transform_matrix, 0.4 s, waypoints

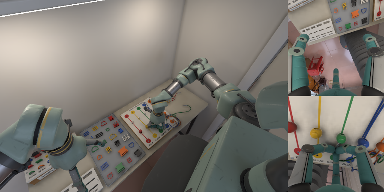R 371 -244 784, -1 0 -100, -49 -87 0, 3, tips 0 -12 132, 5 5 132, -8 5 132. L 405 171 1070, 0 0 -100, 0 -100 0, 142, tips 0 82 147, 71 -41 147, -71 -41 147. Base. Camera 159 149 1537, 43 -54 -73, -78 -62 -1
right matrix: 0.872 -0.489 -0.005 0.371 -0.489 -0.872 -0.002 -0.244 -0.003 0.005 -1.000 0.784; gripper: 0.003; thumb: 0.000 -0.012 0.132; index: 0.005 0.005 0.132; middle: -0.008 0.005 0.132
left matrix: 1.000 0.000 -0.002 0.405 0.000 -1.000 0.001 0.171 -0.002 -0.001 -1.000 1.070; gripper: 0.142; thumb: 0.000 0.082 0.147; index: 0.071 -0.041 0.147; middle: -0.071 -0.041 0.147
base: 0.000 0.000 0.000

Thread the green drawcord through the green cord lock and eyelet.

right matrix: 0.872 -0.489 -0.004 0.377 -0.489 -0.872 -0.002 -0.249 -0.002 0.004 -1.000 0.784; gripper: 0.000; thumb: 0.000 -0.009 0.130; index: 0.002 0.002 0.130; middle: -0.006 0.003 0.129
left matrix: 1.000 0.000 -0.003 0.405 0.000 -1.000 0.001 0.171 -0.003 -0.001 -1.000 1.070
